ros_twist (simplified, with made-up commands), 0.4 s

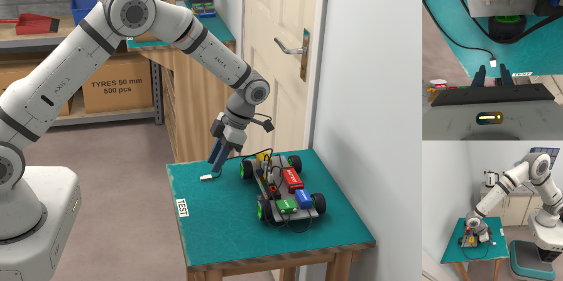R 498 252 47, -40 -11 -91, 26 -97 0, 32. Camera 527 -893 784, -3 86 -50, 100 3 -1

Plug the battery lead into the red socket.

twist: {linear: {x: -0.023, y: -0.009, z: -0.059}, angular: {x: -0.01, y: 0.00, z: 0.00}}
gripper: {position: 0.028}
